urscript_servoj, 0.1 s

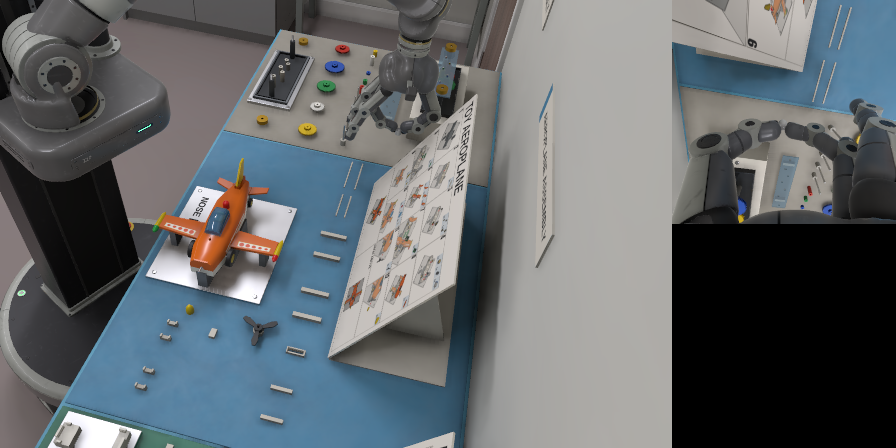R joints -76 49 -46 78 7 80 151, 501 462 97, 4 -8 -100, -82 -57 1, 4, tips 0 -16 158, 30 94 176, 0 11 160, -30 96 176. Torso joints 655. Base. Camera 1006 -385 887, -40 53 -75, 75 66 7
servoj([-1.3250, 0.8528, -0.7979, 1.3593, 0.1218, 1.4004, 2.6394])
rq_move(248)
set_thumb([0.000, -0.016, 0.158])
set_index([0.030, 0.094, 0.176])
set_middle([0.000, 0.011, 0.160])
set_ring([-0.030, 0.096, 0.176])
set_torso([0.655])
set_base([0.000, 0.000, 0.0000])

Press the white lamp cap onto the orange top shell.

servoj([-1.3589, 0.7114, -0.7806, 1.5516, 0.0819, 1.3095, 2.4651])
rq_move(255)
set_thumb([0.000, -0.008, 0.154])
set_index([0.030, 0.095, 0.176])
set_middle([0.000, -0.001, 0.154])
set_ring([-0.030, 0.094, 0.177])
set_base([0.000, 0.000, -0.0001])
